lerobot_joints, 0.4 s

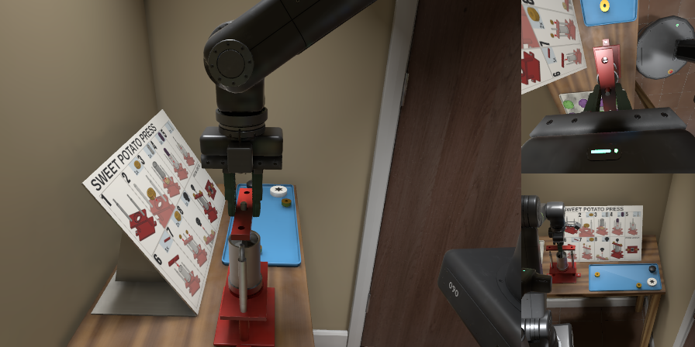R joints 5 33 91 0 56 -90, 514 -105 224, 0 0 -100, -100 9 0, 25. Torso joints 482. Base. Camera 512 359 498, -4 -90 -43, -100 5 0
{"j1.pos": 5.1, "j2.pos": 32.7, "j3.pos": 91.3, "j4.pos": 0.2, "j5.pos": 56.1, "j6.pos": -89.8, "grip.pos": 23, "t1.pos": 482.0, "forward.pos": 0.0, "left.pos": 0.0, "turn_left.pos": 0.0}

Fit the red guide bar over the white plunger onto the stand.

{"j1.pos": 5.0, "j2.pos": 35.0, "j3.pos": 92.6, "j4.pos": 0.1, "j5.pos": 52.3, "j6.pos": -89.7, "grip.pos": 18, "t1.pos": 482.0, "forward.pos": 0.0, "left.pos": 0.1, "turn_left.pos": 0.0}
